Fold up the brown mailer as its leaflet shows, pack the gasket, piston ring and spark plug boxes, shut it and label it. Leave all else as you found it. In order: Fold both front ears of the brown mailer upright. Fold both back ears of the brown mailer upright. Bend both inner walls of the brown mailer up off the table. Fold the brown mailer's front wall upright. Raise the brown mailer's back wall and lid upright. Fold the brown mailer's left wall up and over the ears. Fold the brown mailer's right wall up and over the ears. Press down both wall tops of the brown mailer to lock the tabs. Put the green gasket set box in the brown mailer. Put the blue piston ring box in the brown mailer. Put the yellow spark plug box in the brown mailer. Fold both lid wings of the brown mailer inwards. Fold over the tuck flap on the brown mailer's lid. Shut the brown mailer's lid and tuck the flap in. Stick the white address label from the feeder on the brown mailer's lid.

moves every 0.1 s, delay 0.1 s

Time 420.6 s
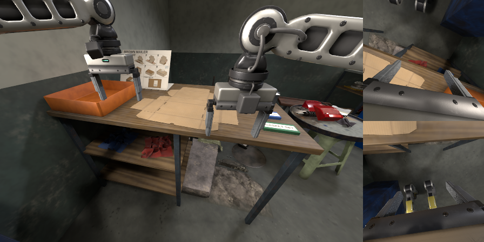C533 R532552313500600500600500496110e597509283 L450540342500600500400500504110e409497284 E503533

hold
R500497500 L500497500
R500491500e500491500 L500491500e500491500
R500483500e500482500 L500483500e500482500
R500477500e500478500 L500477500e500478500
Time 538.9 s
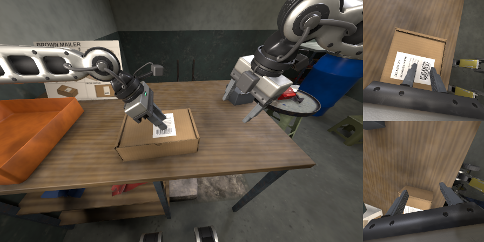C542 R539554323488597522547525415080e611517283 L484567321549587511515503401034e396511278 E495542

L452484489499501500511
L448485488
L447485488500500500512
L447486487e476508459
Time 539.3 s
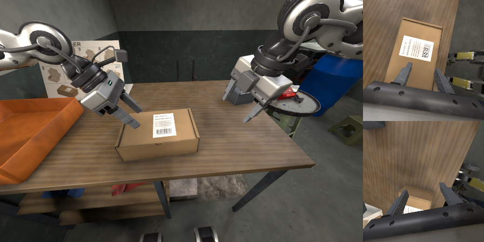C542 R539554323488597522547526415080e611517283 L465558317549587510515503401057e384513264 E495542

L447486487500500501511
L446485488
L450486489
L469492493499500500500
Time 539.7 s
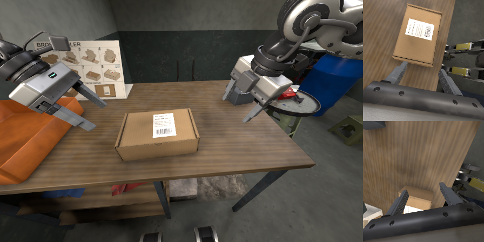C542 R539554323488597522547526415080e611517283 L441552311549587511515504401080e374518246 E495542

hold
hold
L500500500
R500500500
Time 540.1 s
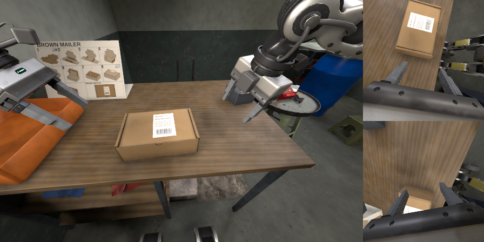C542 R539554323488597522547525415080e611517283 L433550309549587510515503401080e373520242 E495542

hold
hold
hold
hold
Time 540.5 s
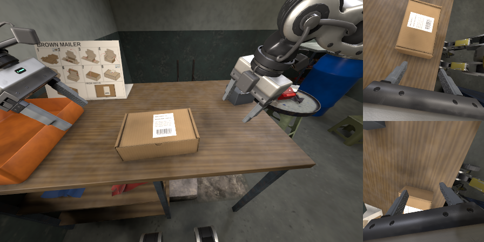C542 R539554323488597522547526415080e611517283 L433549309549587510515503401080e373520242 E495542

hold
hold
hold
hold
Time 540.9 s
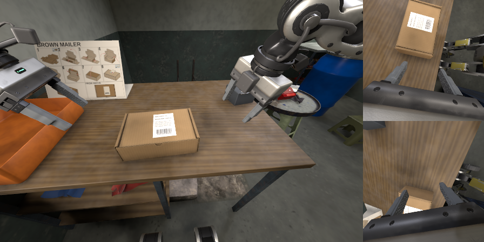C542 R539554323488597522547526415080e611517283 L433549309549587510515503401080e373520242 E495542

done
